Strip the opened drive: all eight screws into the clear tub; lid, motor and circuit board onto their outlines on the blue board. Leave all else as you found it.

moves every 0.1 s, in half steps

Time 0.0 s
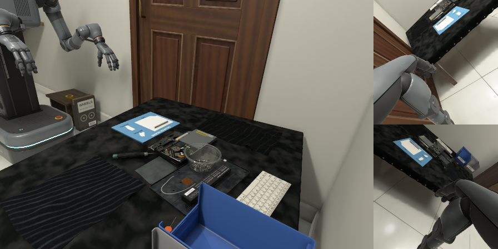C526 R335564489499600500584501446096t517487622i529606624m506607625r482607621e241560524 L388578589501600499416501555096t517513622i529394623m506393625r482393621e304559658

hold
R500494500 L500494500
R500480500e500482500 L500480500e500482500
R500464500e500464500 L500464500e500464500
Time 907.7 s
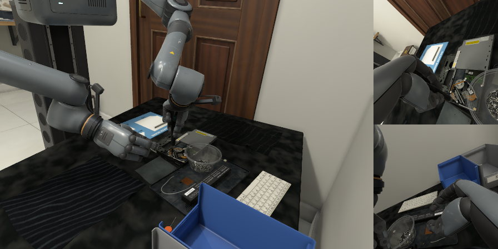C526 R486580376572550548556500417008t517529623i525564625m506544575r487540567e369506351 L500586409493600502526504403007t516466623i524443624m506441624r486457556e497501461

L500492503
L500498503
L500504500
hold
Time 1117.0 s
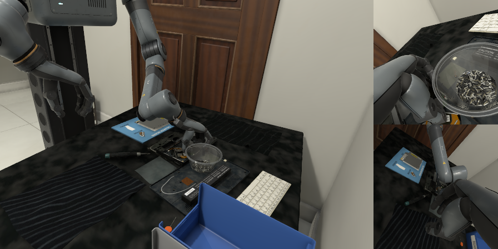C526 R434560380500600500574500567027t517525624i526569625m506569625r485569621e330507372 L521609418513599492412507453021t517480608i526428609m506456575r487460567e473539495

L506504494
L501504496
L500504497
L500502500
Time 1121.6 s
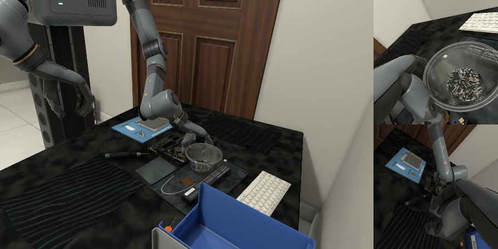C526 R434560380500600500574500567027t517525624i526569625m506569625r485569621e330507372 L520611414506599484410499457021t517479607i526428609m506456575r487460567e474538496

L503502503
L503502506
L503500506
L503500506
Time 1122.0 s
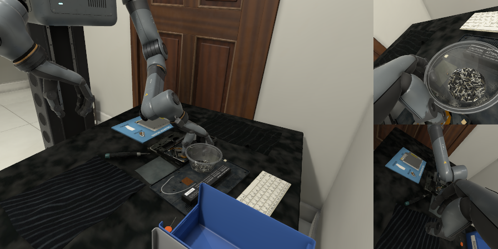C526 R434560380500600500574500567027t517525624i526569625m506569625r485569621e330507372 L521611415506599484410499457021t517479607i526428609m506456575r487460567e474538496

hold
hold
hold
L501498501
L501498504
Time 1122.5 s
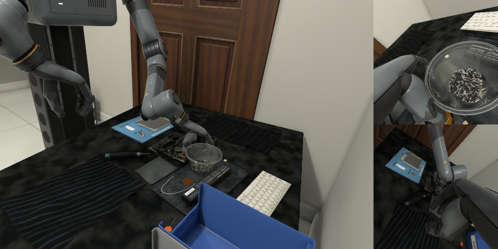C526 R434560380500600500574500567027t517525624i526569625m506569625r485569621e330507372 L521611415506599484410499457021t517479607i526428609m506456575r487460567e474538497

L503500506
L504500504
L501496501
L499492501
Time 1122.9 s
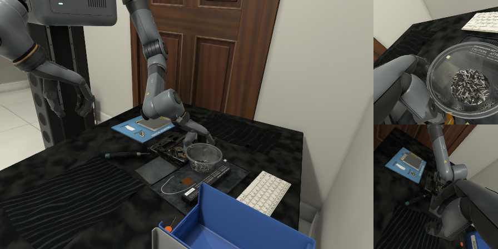C526 R434560380500600500574500567027t517525624i526569625m506569625r485569621e330507372 L521611416506599484410499457021t517480607i526428609m506456575r487460567e475538498

hold
hold
hold
L494500500500492500500t500497500i500503500
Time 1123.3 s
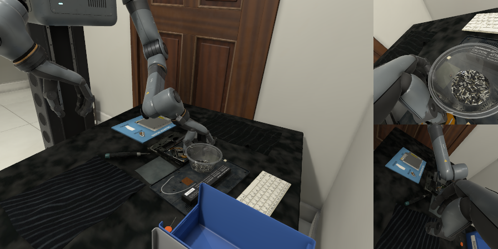C526 R434560380500600500574500567027t517525624i526569625m506569625r485569621e330507372 L521610416507599484410499456021t517479607i526428609m506456575r487460567e475538498

L492500503501480501500t500495500i500505500
L490498504503472500500i500505500
L489498503504468499500i500504500
L487498504504466499500
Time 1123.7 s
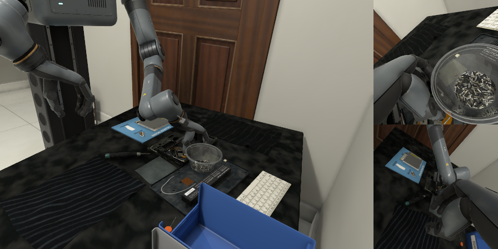C526 R434560380500600500574500567027t517525624i526569625m506569625r485569621e330507372 L519610417510599488422500438013t518475607i526434609m506456575r487460567e471539493

L487498504504466499500t500498500
L487498504504466499500t500501500i500502499
L487500504504466499500t500496498i499507497m500500498r500500498
L490500504503472500500t500501500i500501500m500500499r500500499
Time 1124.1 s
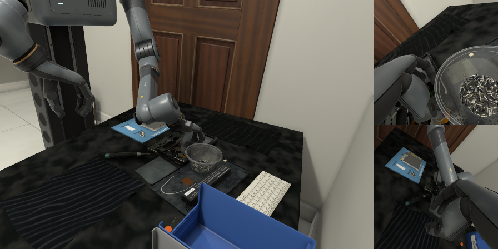C526 R434560380500600500574500567027t517525624i526569625m506569625r485569621e330507372 L517610419513599493440503420009t518473606i525438607m506456574r487460566e468538484

L492498503503478500500t500499501i500498501m500500501r500500501
L496498501503488500500m500500501r500500501
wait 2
L500500500500500500500
L500500500499500499500
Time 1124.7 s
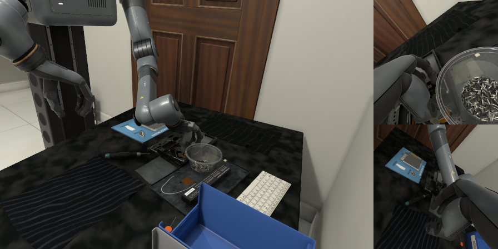C526 R434560380500600500574500567027t517525624i526569625m506569625r485569621e330507372 L516609419513599496446503416010t518472608i526435609m506456575r487460567e467537481

L504502499496504496500e507502513
L507504499493508493500
L507504499494508492500
L507504499496506493500
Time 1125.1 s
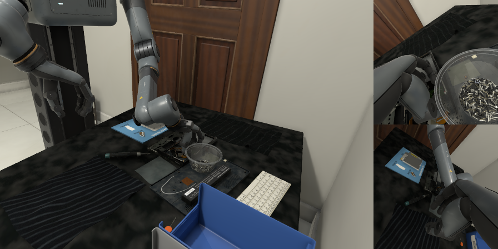C526 R434560380500600500574500567027t517525624i526569625m506569625r485569621e330508372 L517610418517598491443503418010t518472608i526435609m506456575r487460567e468538483

L506504497497504497500
L501504499
hold
hold
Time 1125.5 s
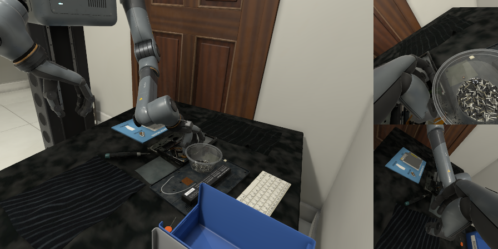C526 R434560380500600500574500567027t517525624i526569625m506569625r485569621e330507372 L518611418518598490441502419010t518472608i526435609m506456575r487460567e468538484

hold
L500500500
L500502500
hold
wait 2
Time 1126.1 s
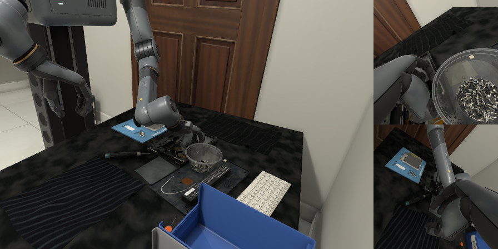C526 R434560380500600500574500567027t517525624i526569625m506569625r485569621e330507372 L518611418518598490441502419010t518472608i526435609m506456575r487460567e468538484

Lt499501499
hold
hold
hold
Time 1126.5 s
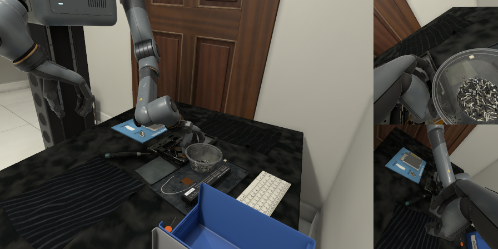C526 R434560380500600500574500567027t517525624i526569625m506569625r485569621e330507372 L518611418518598490441502419011t517473607i526435609m506456575r487460567e468538484

Lt500501501
hold
hold
hold
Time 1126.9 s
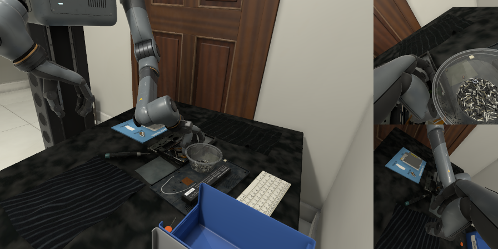C526 R434560380500600500574500567027t517525624i526569625m506569625r485569621e330507372 L518611418518598490441502419011t517473607i526435609m506456575r487460567e468538484

hold
Lt500500501
hold
hold
